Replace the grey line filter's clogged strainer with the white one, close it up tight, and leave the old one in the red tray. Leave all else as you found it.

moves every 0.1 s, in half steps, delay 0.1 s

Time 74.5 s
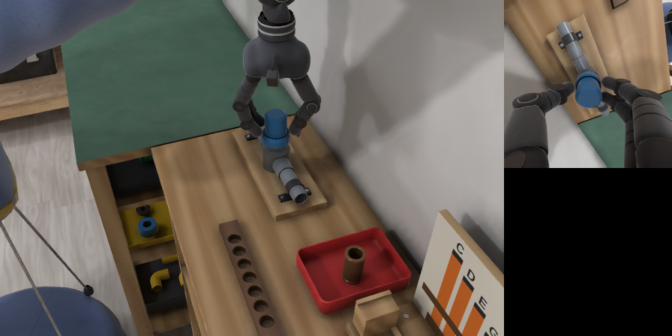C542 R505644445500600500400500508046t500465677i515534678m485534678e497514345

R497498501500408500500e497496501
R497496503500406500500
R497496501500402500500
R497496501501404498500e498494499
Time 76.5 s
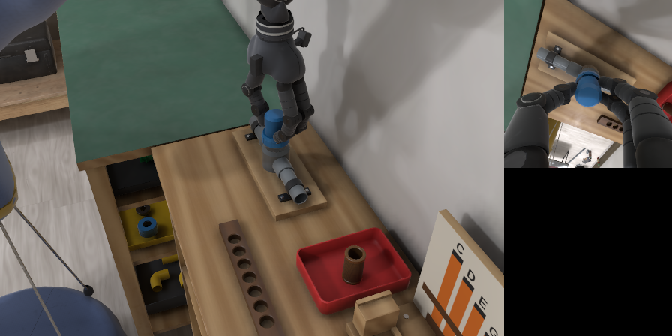C542 R504644445500600500562500422032t500471676i515526677m485525677e493506349

R500496500500594500500t500524491i500484495m500486496e510520491
R500496500498596499500
R500496500500596500500e510520491
R501496498500594500500
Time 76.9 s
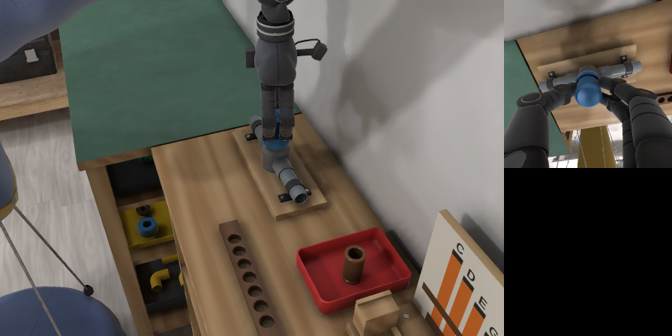C542 R504644445500600499497499400031t500472676i515526677m485525677e495510347

R501496498501594498500
R501496498499596497500e508520488
R501496496500596500500
R499496496500596500500
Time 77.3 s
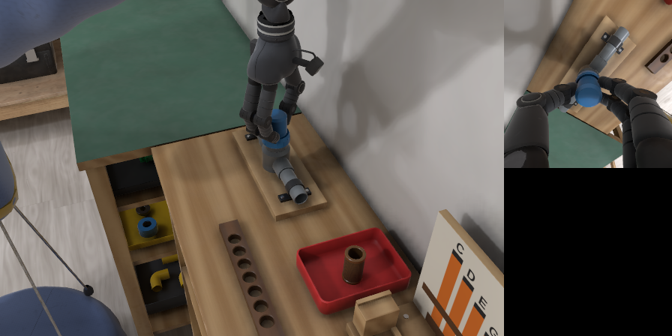C542 R504644445500600500432499427030t500472676i515526677m485525677e496513346

R499496496499594497500
R499496496499596497500e507518492
R498496495499594497500
R498496495500596500500
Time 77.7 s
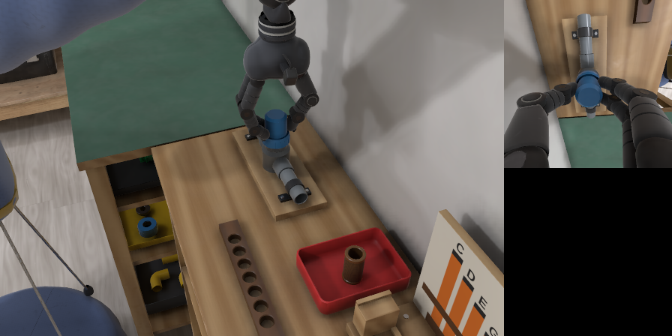C542 R505644445500600500401500489030t500473676i515526678m485525677e497515345

R498496495498596499500e506516489
R496496494498594499500
R496496494498594499500
R495496496498596499500e506512496
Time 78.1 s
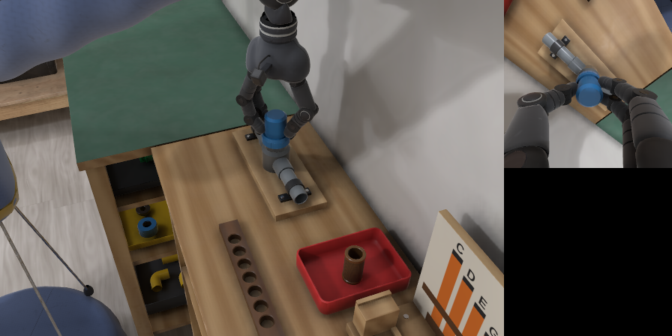C542 R505644445499600501418499557030t500473676i515527678m485526677e498518343

R493496496496596499500t500521492i500482494m500484495
R492496497496596499500e508512496
R492498497498594499500e507516498
R494498498498592499500e506512496
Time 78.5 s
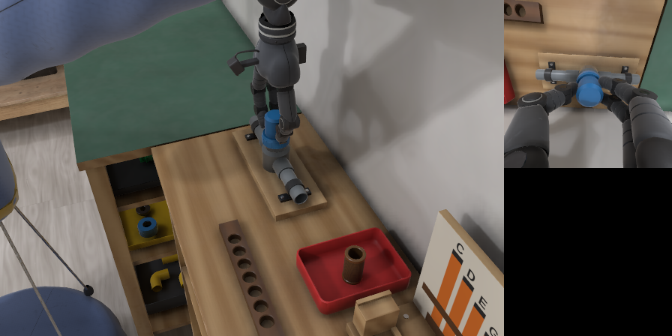C542 R505644445500600501476499597030t500473676i515527678m485526677e499520342

R494496498497594501500
R494496500497596501500e506512502
R494498500497596501500
R496498501497596501500
